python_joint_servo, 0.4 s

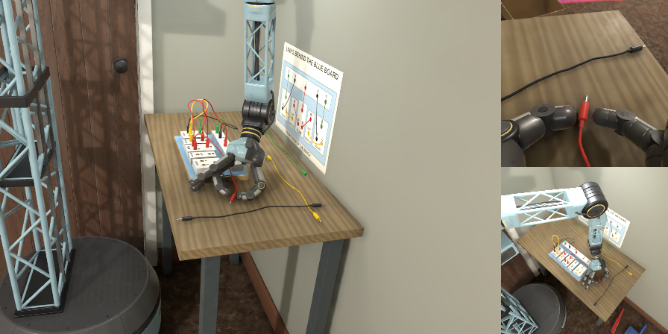R joints 24 92 7 85 -82 52 -106, 500 -345 11, -36 -61 -70, -92 36 16, 18, tips 0 -22 157, 30 114 166, 0 19 160, -30 114 165. Torso joints 902. Camera 265 -1342 616, 24 86 -44, 97 -23 8
arm.servo_j([0.418, 1.608, 0.120, 1.481, -1.432, 0.916, -1.843])
arm.gripper.move(0.018)
arm.move_thumb(0.000, -0.022, 0.157)
arm.move_index(0.030, 0.114, 0.166)
arm.move_middle(0.000, 0.019, 0.160)
arm.move_ring(-0.030, 0.114, 0.165)
torso.move(0.902)

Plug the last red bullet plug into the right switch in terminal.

arm.servo_j([0.529, 1.537, 0.162, 1.548, -1.422, 0.773, -1.841])
arm.gripper.move(0.017)
arm.move_thumb(0.000, -0.021, 0.158)
arm.move_index(0.030, 0.121, 0.161)
arm.move_middle(0.000, 0.020, 0.160)
arm.move_ring(-0.030, 0.126, 0.156)
